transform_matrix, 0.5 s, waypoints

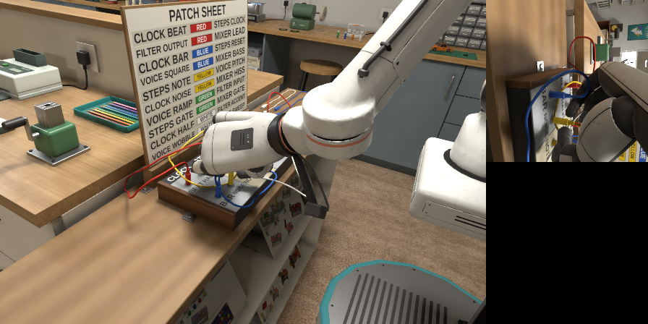R 522 350 63, 35 -61 -71, 87 50 0, 9, tips 25 45 154, 25 88 157, 9 63 102, -14 58 92, -30 55 84. Base. Camera 245 830 421, 40 -76 -51, -87 -50 6
matrix: -0.349 0.868 0.353 0.522 0.617 0.497 -0.611 0.350 -0.705 0.005 -0.709 0.063; gripper: 0.009; thumb: 0.025 0.045 0.154; index: 0.025 0.088 0.157; middle: 0.009 0.063 0.102; ring: -0.014 0.058 0.092; little: -0.030 0.055 0.084
base: 0.000 0.000 0.000

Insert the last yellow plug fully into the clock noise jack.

matrix: -0.349 0.868 0.353 0.524 0.617 0.496 -0.611 0.349 -0.706 0.005 -0.709 0.067; gripper: 0.007; thumb: 0.025 0.047 0.155; index: 0.025 0.086 0.157; middle: 0.009 0.062 0.105; ring: -0.014 0.057 0.093; little: -0.030 0.056 0.084
